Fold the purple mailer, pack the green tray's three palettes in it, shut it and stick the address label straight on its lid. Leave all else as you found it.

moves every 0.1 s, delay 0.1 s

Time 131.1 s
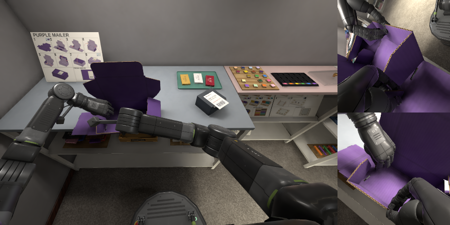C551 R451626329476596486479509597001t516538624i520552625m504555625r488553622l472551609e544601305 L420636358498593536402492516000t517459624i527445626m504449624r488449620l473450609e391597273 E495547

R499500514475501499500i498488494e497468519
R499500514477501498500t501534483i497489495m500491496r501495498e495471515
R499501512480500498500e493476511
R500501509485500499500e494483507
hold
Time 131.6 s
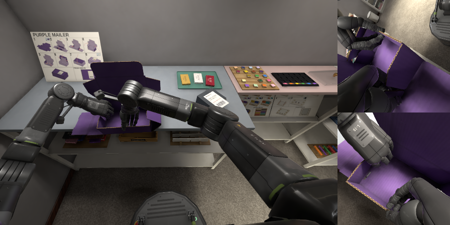C551 R451625334478584451480545587001t516537624i523552624m504555625r488553622l472551609e542585313 L420636358499593536402492516000t517459624i527445626m504449624r488449620l473450609e391597273 E495547

hold
hold
R501502500497501499500 L496514497506500502500
R501502501496501499500e499495502 L496514496511500501500
R501502502495500499500 L495515495514501500500
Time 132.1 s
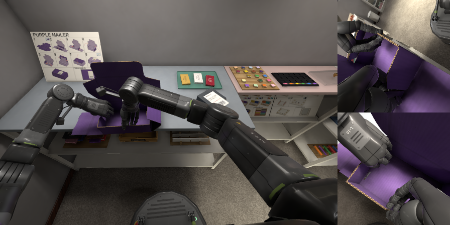C551 R451625335478582448481549585001t516537624i523552624m504556625r488553622l472551609e541584314 L420635357499591542401492515000t517460624i527445626m504449624r488449620l473450609e389598270 E495547

R501502502495500500500e500492503 L495515496514501500500
L496515496515500500500
L496516497514500500500
L496515498509500501500
hold
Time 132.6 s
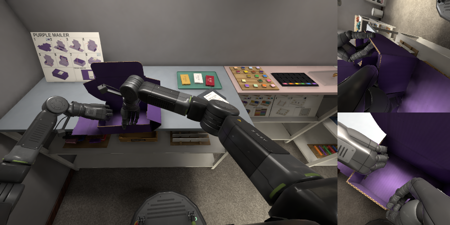C551 R451625336478581445480551584001t516537624i523552625m504556625r488553622l472551609e541582315 L420635357503580560401494513000t517460624i526446626m504449624r488449620l473450609e387603260 E495547

Rm501489495r500494497 L496515500501501503500
hold
hold
L496515501500500503500
L496515500502500503500
L496515500504500502500
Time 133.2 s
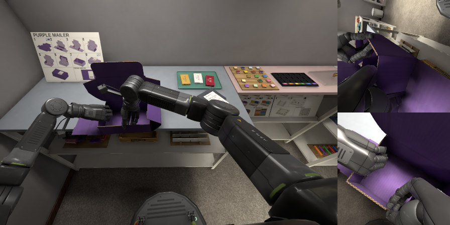C551 R451625336478581445480551584001t516537624i523552625m505556625r487553622l472551609e541582315 L420635357503579561401494514000t517460624i526446626m504449624r488449620l473450609e387603259 E495547

L495515500505500502500
hold
hold
L496515501
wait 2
L496515501503500502500
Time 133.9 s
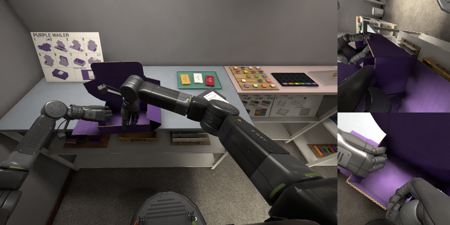C551 R451625336478581445480551584001t516537624i523552625m505556625r487553622l472551609e541582315 L420635357504576565401494513000t517460624i526446626m504449624r488449620l473450609e386604257 E495547

L496515501505500502500
L496515501504500502500
Rr502493497 L496515501
hold
hold
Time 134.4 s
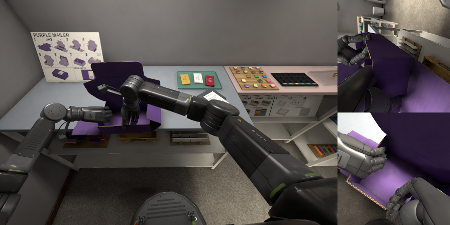C551 R451625336478581445480551584001t516538624i523552625m505556625r488553622l472551609e541582315 L420635357505573568401494513000t517460624i526446626m504449624r488449620l473450609e386604255 E495547

L496515501503500502500
L496516501505500502500
hold
hold
hold
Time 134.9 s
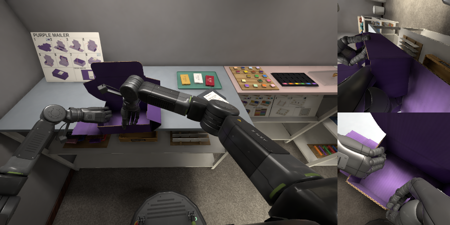C551 R451625336478581445480551584001t516538624i523552625m505556625r488553622l472551609e541582315 L420635357505571570401494513000t517460624i526446626m504449624r488449620l473450609e386605254 E495547

hold
R501501499500501499500t500518493i498494497m500494497r500497499
R501500498502501500500t500499500i500499500m500499500r500499500e505496503
R501500498504500500500i500501500m500501500r500501500l500501500e507493504
R501500498504500500500e507493504
R501500497504500500500t499500500m500501500r500501500l500502500e505495503
